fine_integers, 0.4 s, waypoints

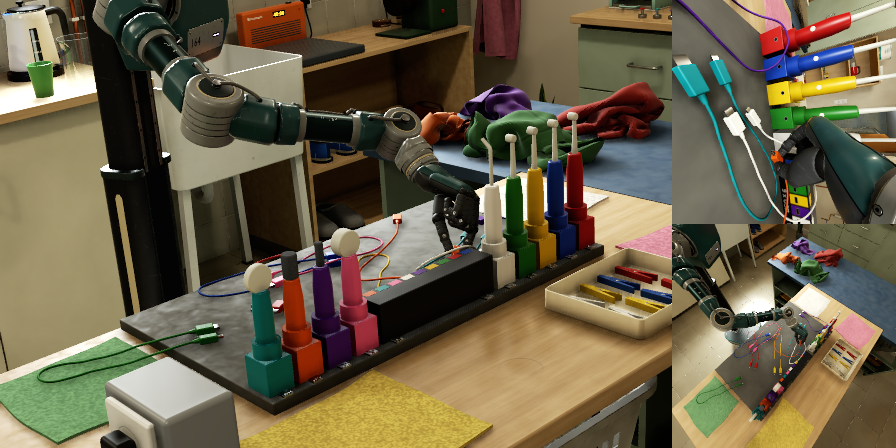R 701 -228 63, 12 -56 -82, 99 15 4, 0, tips 15 38 124, 18 60 126, 7 45 63, -10 43 56, -22 42 51. Base. Camera 1261 -1770 710, -42 84 -34, 90 42 -8
70121,-22795,6284,17192,19671,-4967,0,1480,3780,12425,1759,5980,12613,655,4476,6267,-972,4308,5584,-2197,4155,5115,0,0,0

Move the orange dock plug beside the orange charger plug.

62378,-11105,6392,17054,19777,-4877,0,1674,5506,11771,1938,3955,11804,653,4496,6334,-980,4330,5565,-2141,4079,5127,4,-5,0
